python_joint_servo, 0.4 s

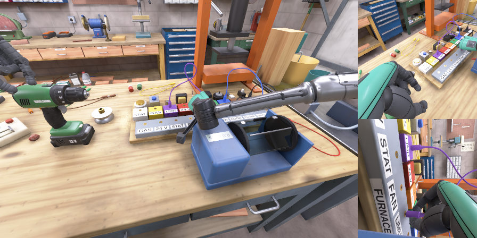R joints 117 34 -123 112 30 -72 57, 587 -142 70, 45 -57 -69, 86 49 15, 2, tips 13 35 124, 16 60 126, 6 44 66, -10 43 58, -22 42 52. L joints 53 75 -7 106 109 -89 22, 428 297 282, -15 -45 -88, -95 31 0, 10, tips 15 -29 125, 16 -65 125, 6 -43 74, -10 -40 66, -22 -39 60. Torso joints 246. Base. Head -4 33. Camera 143 -6 409, 77 -5 -64, -6 -100 1
right.servo_j([2.046, 0.593, -2.153, 1.959, 0.527, -1.252, 1.000])
right.gripper.move(0.002)
right.move_thumb(0.013, 0.035, 0.124)
right.move_index(0.016, 0.060, 0.126)
right.move_middle(0.006, 0.044, 0.066)
right.move_ring(-0.010, 0.043, 0.058)
right.move_little(-0.022, 0.042, 0.052)
left.servo_j([0.932, 1.309, -0.130, 1.857, 1.902, -1.552, 0.388])
left.gripper.move(0.010)
left.move_thumb(0.015, -0.029, 0.125)
left.move_index(0.016, -0.065, 0.125)
left.move_middle(0.006, -0.043, 0.074)
left.move_ring(-0.010, -0.040, 0.066)
left.move_little(-0.022, -0.039, 0.060)
torso.move(0.246)
base.move(0.000, 0.000, 0.000)
head.move(-0.065, 0.568)

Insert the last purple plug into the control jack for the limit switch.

right.gripper.move(0.011)
right.move_thumb(0.015, 0.028, 0.124)
right.move_index(0.015, 0.065, 0.126)
right.move_middle(0.006, 0.044, 0.073)
right.move_ring(-0.010, 0.041, 0.065)
right.move_little(-0.021, 0.039, 0.059)
left.servo_j([0.933, 1.309, -0.131, 1.856, 1.901, -1.552, 0.388])
left.move_thumb(0.016, -0.029, 0.125)
left.move_index(0.016, -0.064, 0.125)
left.move_little(-0.021, -0.039, 0.060)
